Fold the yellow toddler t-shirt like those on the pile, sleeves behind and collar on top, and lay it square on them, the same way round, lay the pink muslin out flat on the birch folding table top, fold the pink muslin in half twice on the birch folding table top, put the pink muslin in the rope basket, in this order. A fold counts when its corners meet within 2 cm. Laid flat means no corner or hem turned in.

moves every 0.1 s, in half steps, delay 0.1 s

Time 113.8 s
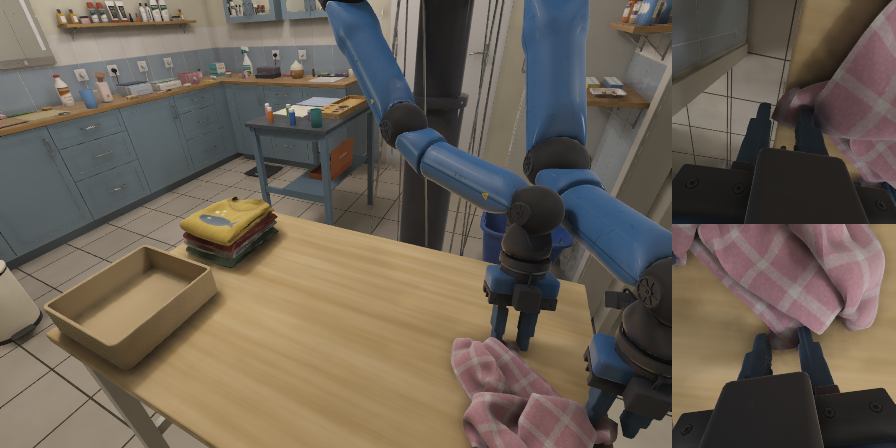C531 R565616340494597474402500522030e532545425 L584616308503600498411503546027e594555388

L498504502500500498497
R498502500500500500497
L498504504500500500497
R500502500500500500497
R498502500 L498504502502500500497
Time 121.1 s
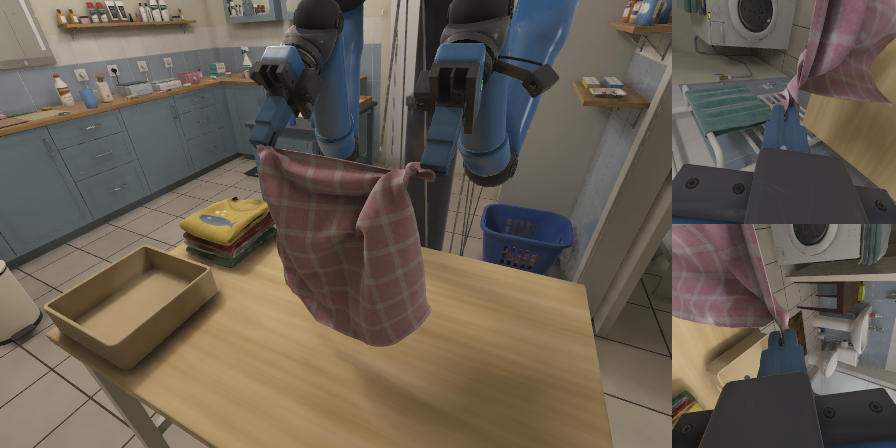C531 R469532361463562430472421445003e497563444 L522532333463562430528579555002e574562408

hold
hold
hold
hold
hold
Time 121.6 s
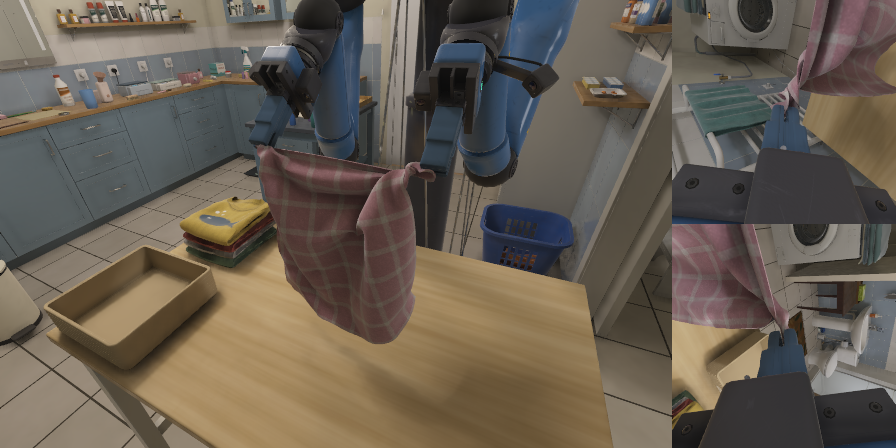C531 R469532361463562430472421445003e497563444 L522532333463562430528579555002e574562408

hold
hold
hold
hold
hold
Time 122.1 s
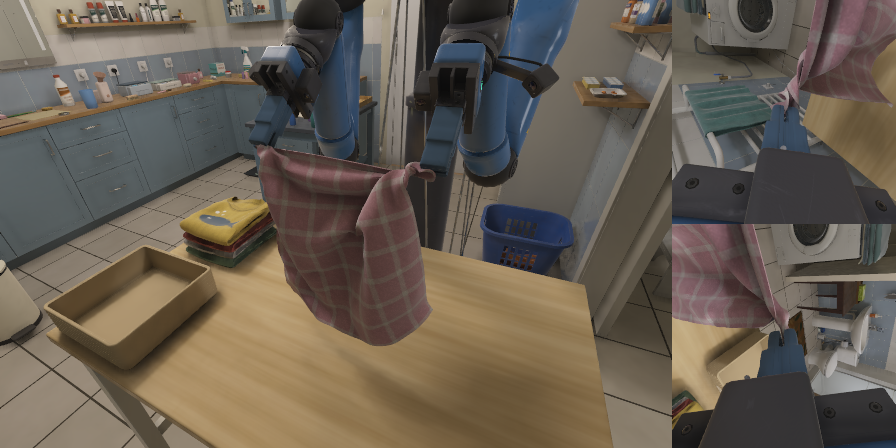C531 R469532361463562430472421445003e497563444 L522532333463562430528579555002e574562408

hold
hold
hold
hold
hold
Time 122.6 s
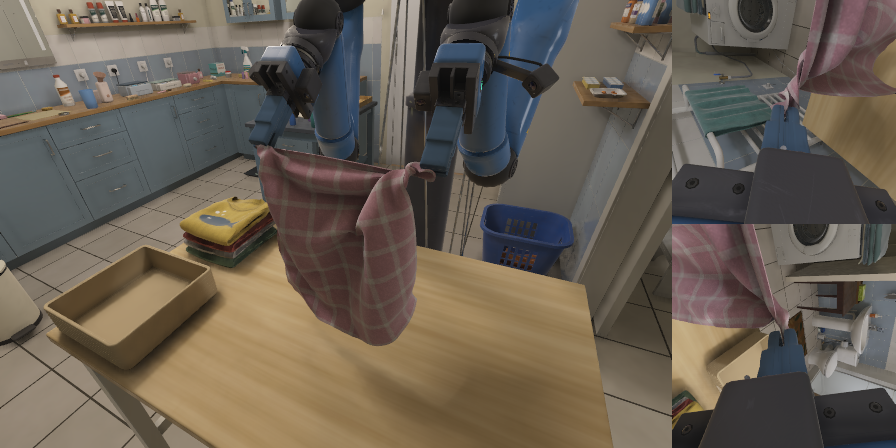C531 R469532361463562430472421445003e497563444 L522532333463562430528579555002e574562408

hold
hold
hold
hold
hold
